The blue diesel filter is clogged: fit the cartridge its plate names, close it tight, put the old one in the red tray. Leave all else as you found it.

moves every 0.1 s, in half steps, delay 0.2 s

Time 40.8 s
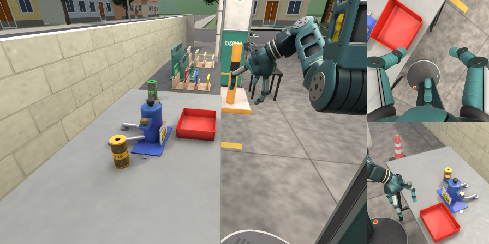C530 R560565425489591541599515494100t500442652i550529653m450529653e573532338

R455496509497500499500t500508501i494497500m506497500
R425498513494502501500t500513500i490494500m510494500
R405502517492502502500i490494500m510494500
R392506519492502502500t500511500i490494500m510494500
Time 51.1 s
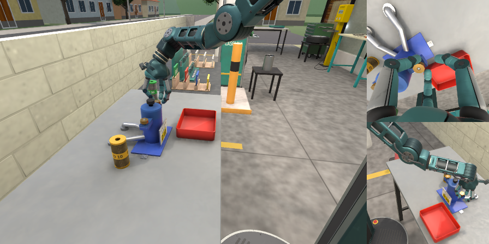C530 R475583445500600500593500536035t500474653i522513653m478513653e535510405

hold
R509500484
R518500465
R522500452
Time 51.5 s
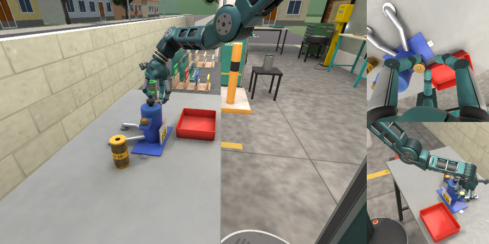C530 R475583445500600500593500536035t500474653i522513653m478513653e536510405

R519502447
R495502466t500507498
R467500490t500504499
R450500509t500501500
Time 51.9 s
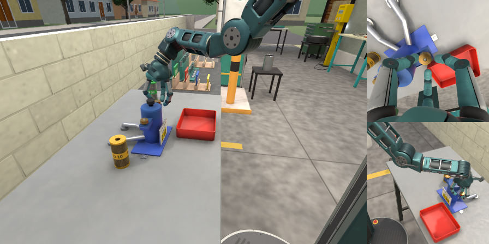C530 R478583437500600500593500536036t500472653i522513653m478513653e541518397

R449502514t500499500i496498498
R473502521i494497498
R505498531
R531496536i499500500
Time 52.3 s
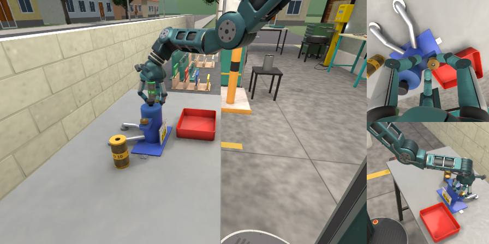C530 R471583437500600500593500536036t500475652i525514653m478513653e535513400

R539496538m502499499
R533500514m505497498
R525502480m502499499
R519502456
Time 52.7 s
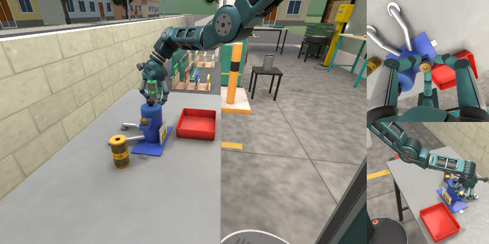C530 R474582443500600500593500536036t500474652i522513652m476514653e535510404

R518504445
R498502462t500507498
R470498487t500504499
R452498508t500501500
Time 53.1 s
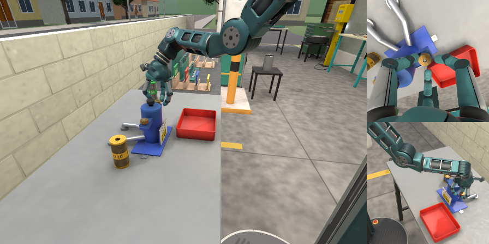C530 R478583437500600500593500536036t500472653i522513652m478513652e541518397

R447500515
R471502522i494496498
R503500530t500499500
R529498537i499499500
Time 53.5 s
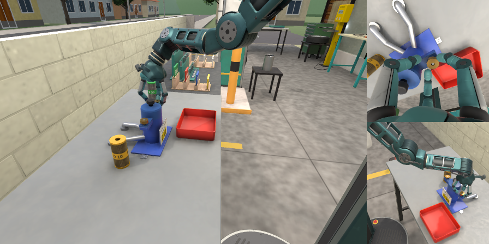C530 R471583437500600500593500536036t500475652i525514653m478513652e535513399

R539496538
R535498515i501500500
R526502481
R519504456
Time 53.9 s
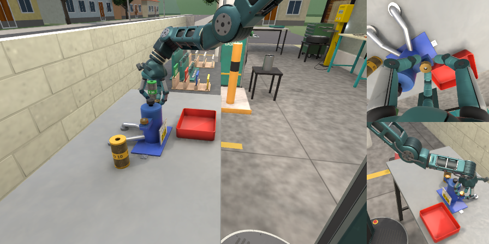C530 R474582443500600500593500536036t500474652i522513652m476514653e535510404

R515504444t500505499
R499504460t500507499
R471498488
R452498508t500501500
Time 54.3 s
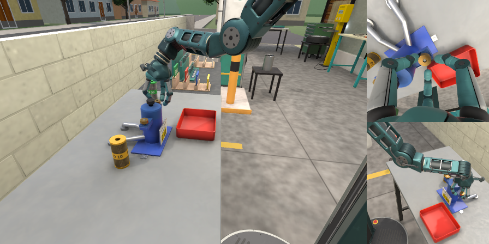C530 R478583437500600500593500536037t500472653i522513652m478513653e541518397

R447500515t500499500
R471502522i494496498
R503500530
R529496537i499499500
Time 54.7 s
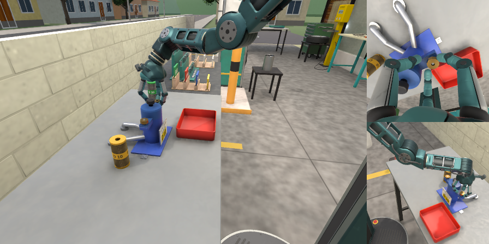C530 R471582437500600500593500536037t500475652i525514653m478513653e535513399

R539496538
R534500513m505497499
R525502480
R519502456m501500500
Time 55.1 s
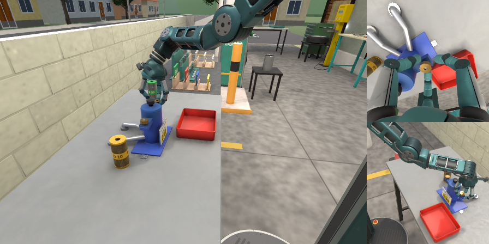C530 R474582443500600500593500536036t500474652i522513652m476514653e535510404

R516504446t500505499
R497504461t500507498
R471498488
R454498507t500501500
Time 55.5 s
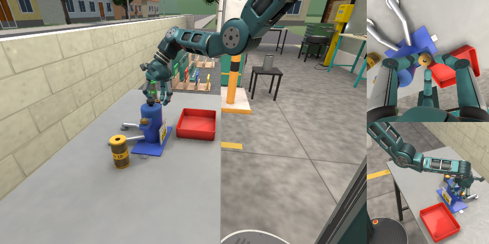C530 R478583437500600500593500536036t500472653i522513652m478512653e541518397

R447500515t500499501
R471502522i494496498
R503500530t500499500
R529498537i499499500
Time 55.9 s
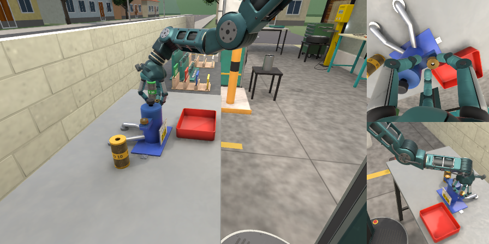C530 R471582437500600499593500536036t500475652i525514653m478513653e535513399

R538496541
R526498531
Ri501500500
hold
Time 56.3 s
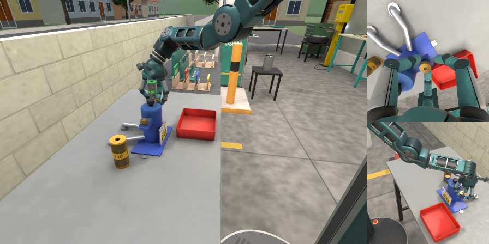C530 R474582443500600500593500536036t500474653i522513652m476514653e535510404

hold
hold
hold
R512500484
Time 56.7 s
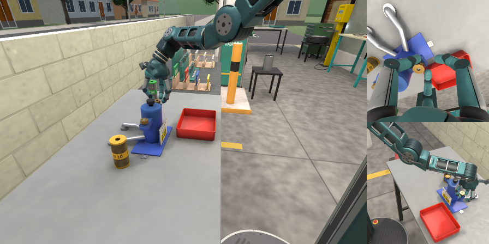C530 R475583445500600500593500536035t500474652i522513653m478513653e536510405

R519502467
R520502453
R515504449t500505499
R495502466t500507498
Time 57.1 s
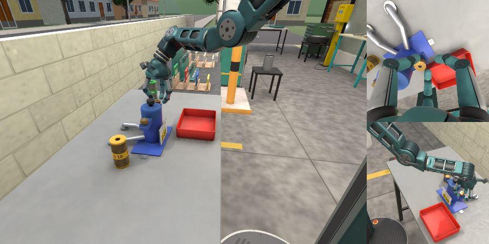C530 R476582443499600500593501536038t500470654i522513653m478513653e538514401

R469498489
R452500508t500501500
R450502513t500499501i496498499
R476502522t500499500i494497498
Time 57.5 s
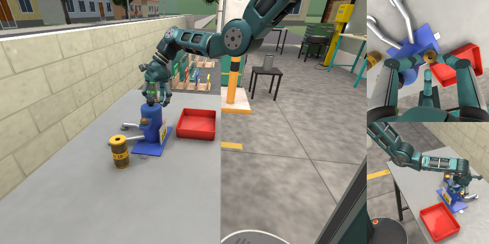C530 R476582436500600500593500536037t500475652i526515653m478513653e539517397

R507500530t500499500
R529498537i499500500
R536496537
R532500512m504498498
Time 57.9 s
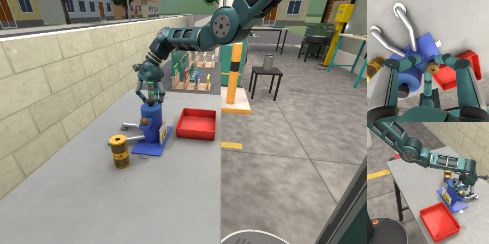C530 R470583440501600499593500536037t500474652i522513652m475514653e534511402

R524502478m502499499
R520502453
R518504445t500505499
R497502465t500506498
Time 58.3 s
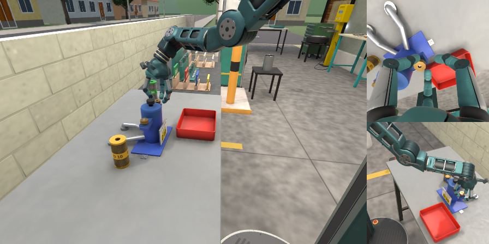C530 R476582443499600500593501536037t500470654i522513653m478513652e538514401

R469500489t500503499
R450500509
R449502514t500499501
R475502520i494497498
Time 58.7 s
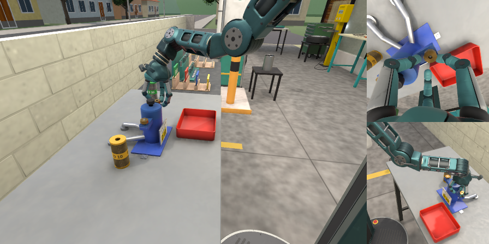C530 R476582436500600500593500536036t500475652i525515654m478513652e539517397

R507500530t500499500
R529498537i499500500
R536496537
R532498512
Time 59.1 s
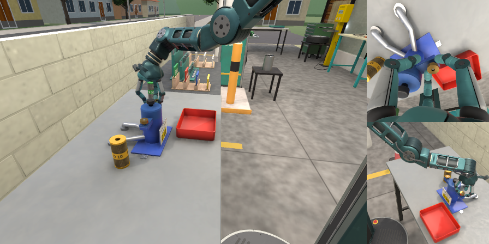C530 R470583439501600499593500536036t500474653i522513652m476514653e534511402

R525502480
R518504454t500501500
R515504449501502497500
R499502478501514497500t500507499
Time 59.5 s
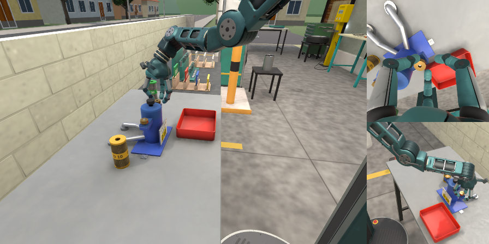C530 R476582443499600500593501536038t500470653i522513653m478513652e538514401

R477498512500526500500
R476500522498522501500t500501500
Rt500499500
hold
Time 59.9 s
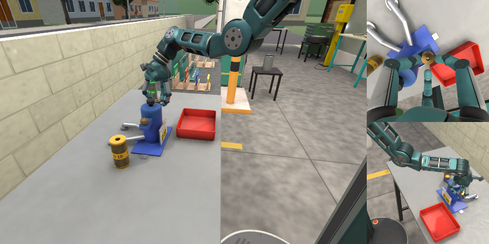C530 R476582438500600500596500527034t500475653i522513653m478513652e540517397

R499498498t500503500i497498500m502499500
Rt500505500i495497500m504498500
Rt500505500
Rt500505500i495497500m504498500
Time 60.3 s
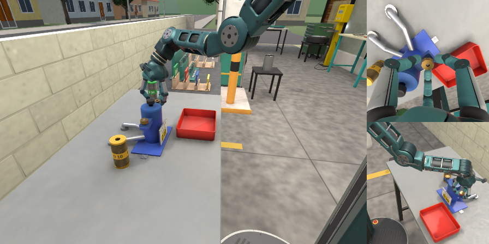C530 R474583439500600499597500523034t500475653i522513653m478513652e539516398

Rt500500499i499500499m504498500
Rt500500499m504498500
Rm504498500
Rt500504499i495497498m503498498
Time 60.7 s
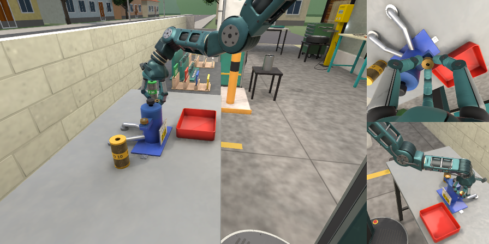C530 R474582439500600500597500523025t500478653i518511653m483510652e538516398

Rt500509497i488493495m508495495
Rt500511496i486492494m510494494
R500500500500494500500
R500500500502454499500t500510496
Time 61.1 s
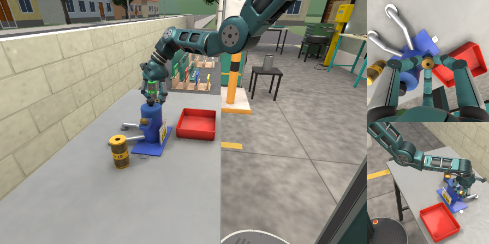C530 R474582439500600500597500523024t500479652i518510652m485509652e538516398

R500498500500418500500i487492494
R500494500498434501500t500510496i487492494m510494495
R498490501498472501500t500511495i485491492m512493493
R497490499t500513494i485490492m513492493
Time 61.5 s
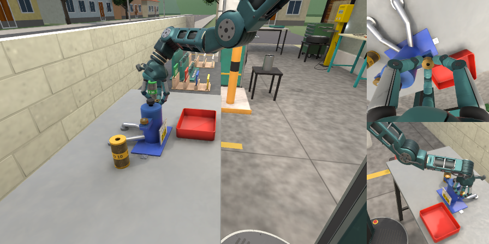C530 R475582439501600500587499550022t500480652i517510652m485509651e535511402

Rt500514493m514492492
R499490498501498502500i486491492
Ri486491492
R497500499500500500500
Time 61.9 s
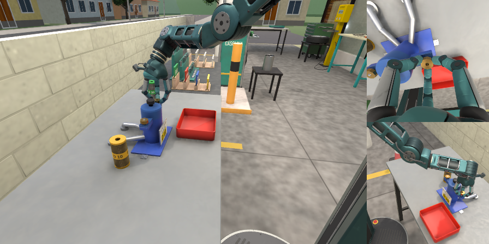C530 R474581439500600500580500560021t500479652i516509652m485509651e534509404

Rt500514494i486490492m513492493
R497496499i486490492m513492493
R499480498501500502500i486490492m513492493
R500462496503498505500i486490492m513491493
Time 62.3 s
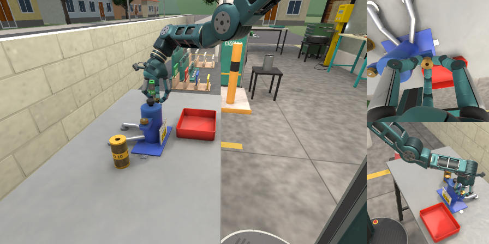C530 R474581439500600500580500560021t500479652i516509652m485509651e534509404

R504440486507494510500i486490492m513491493
R513426473511488512500i486490492m513491493
R522434445513486516500i487490492m512491493
R531456415514484517500i487490492m512491493
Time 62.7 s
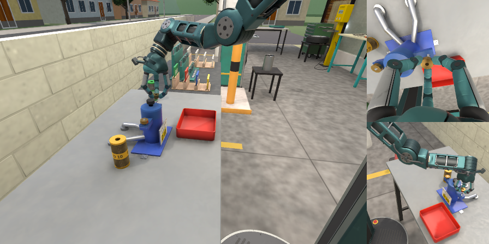C530 R474574438496600502578501562021t500479652i516509652m485508651e537513401

R533492392512484518500i487490492m512491493
R525518386509482516500i487490493m512491493
R520542389505482513500i487490493m512491493
R513552398503482510500i487489492m512491493
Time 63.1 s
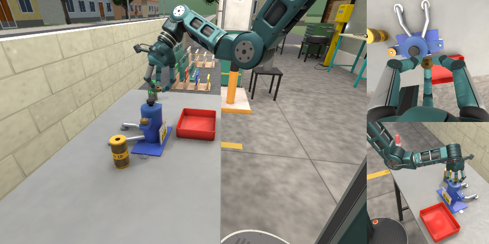C530 R479564424483598511571504570021t500479653i516509652m485508651e548526387

R508560400500484504500i487489492m512491493
R503564405497484499500i487489492m512490493
R500568407495482496500i487489492m512490493
R496572409493482492500i487489492m512490493
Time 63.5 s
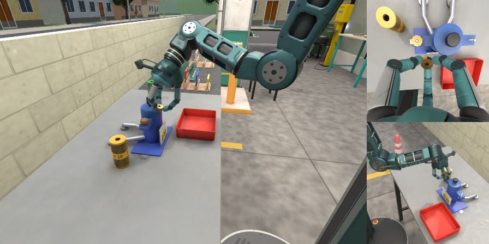C530 R482574402475596511561507579021t500479652i516509652m485508651e560533372

R489574413493482488500i488489492m511490493
R486578415493484483500i488489492m511490493
R482578421494484480500i488489492m511490493
R482578428495484478500i488489492m511490493
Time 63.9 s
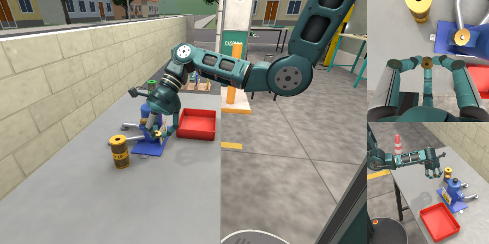C530 R481589383480598505551506586021t500479653i516509652m485508651e562534367

R483570443496486480500t500515493i488489493m511490493
R487562459497488481500i488488493m511490493
R493546479498492488500i488488493m511489493
R498532492t500513494i490490494m509491494
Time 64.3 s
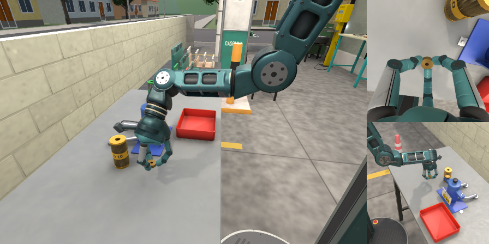C530 R478605368494600501542502591021t500479652i516509652m485508651e551531367

R502518499t500505498i496496498m504496498
Rt500499500i500500499m499500500
Rt500499500i501501500
Rt500499500i501501500m499501500
